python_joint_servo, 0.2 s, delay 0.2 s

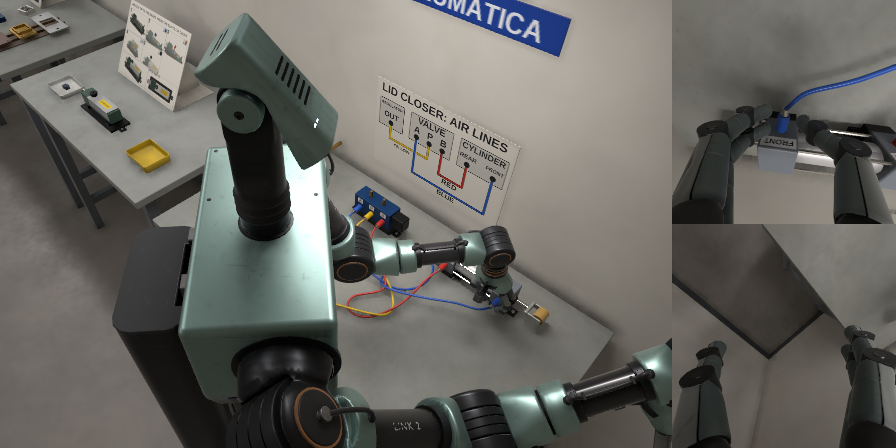R joints 47 -11 68 -9 -116 -85, 622 -145 301, 0 0 -100, 0 100 0, 126, tips 0 -75 146, 12 74 147, -12 74 147. L joints 15 3 79 -1 -83 -46, 550 276 80, 19 7 -98, -69 72 -9, 27, tips 0 22 146, 12 -21 146, -12 -23 146. Torso joints 930. Base. Camera 117 -457 1173, 4 68 -73, 100 -7 -1
right.servo_j([0.825, -0.199, 1.186, -0.149, -2.016, -1.488])
right.gripper.move(0.126)
right.move_thumb(0.000, -0.075, 0.146)
right.move_index(0.012, 0.074, 0.147)
right.move_middle(-0.012, 0.074, 0.147)
left.servo_j([0.269, 0.054, 1.372, -0.012, -1.444, -0.810])
left.gripper.move(0.027)
left.move_thumb(0.000, 0.022, 0.146)
left.move_index(0.012, -0.021, 0.146)
left.move_middle(-0.012, -0.023, 0.146)
torso.move(0.930)
base.move(0.000, 0.000, 0.000)

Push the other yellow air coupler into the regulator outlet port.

right.servo_j([0.826, -0.198, 1.183, -0.149, -2.014, -1.488])
left.servo_j([-0.107, 0.059, 1.842, 0.007, -1.215, -0.362])
left.gripper.move(0.025)
left.move_thumb(0.000, 0.022, 0.145)
left.move_middle(-0.012, -0.021, 0.146)
